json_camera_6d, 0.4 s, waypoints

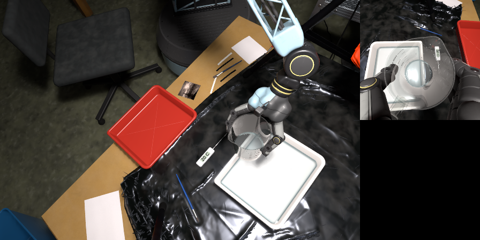R 224 51 844, -30 74 60, -68 -61 41, 105, tips 0 -67 176, 30 58 178, 0 62 178, -30 57 178. Camera 985, -18 -42 -89
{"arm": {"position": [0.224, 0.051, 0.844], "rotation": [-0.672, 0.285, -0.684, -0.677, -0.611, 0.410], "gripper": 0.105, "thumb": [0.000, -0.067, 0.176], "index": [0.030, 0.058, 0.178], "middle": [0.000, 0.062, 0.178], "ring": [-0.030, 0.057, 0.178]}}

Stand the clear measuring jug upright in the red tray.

{"arm": {"position": [0.089, 0.023, 0.884], "rotation": [-0.616, 0.338, -0.712, -0.748, -0.534, 0.394], "gripper": 0.091, "thumb": [0.000, -0.039, 0.175], "index": [0.030, 0.043, 0.178], "middle": [0.000, 0.043, 0.178], "ring": [-0.030, 0.043, 0.178]}}
